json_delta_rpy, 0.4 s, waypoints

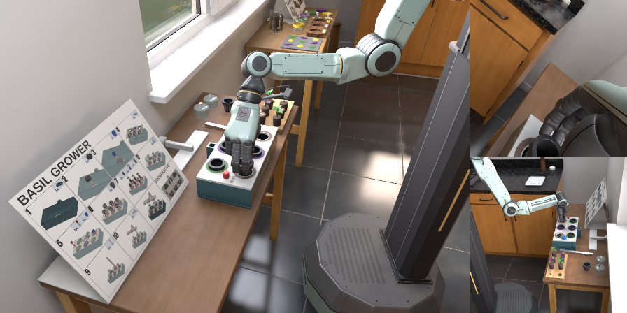R 557 225 112, 4 2 -100, 27 96 3, 41, tips 20 24 149, 31 84 149, 9 85 150, -13 51 68. Base. Camera 539 1018 730, 5 -80 -60, -100 -5 -1

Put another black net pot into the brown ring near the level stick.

{"arm": {"position": {"x": 0.6, "y": 0.1, "z": -15.1}, "rotation": {"roll": 0.1, "pitch": -0.2, "yaw": 0.0}, "grip": 0.23, "thumb": {"thumb_x": -1.0, "thumb_y": 10.0, "thumb_z": -1.0}, "index": {"index_x": -0.4, "index_y": -3.8, "index_z": -0.5}, "middle": {"middle_x": -0.2, "middle_y": -6.2, "middle_z": -1.8}, "ring": {"ring_x": 0.0, "ring_y": 1.0, "ring_z": -1.0}}}
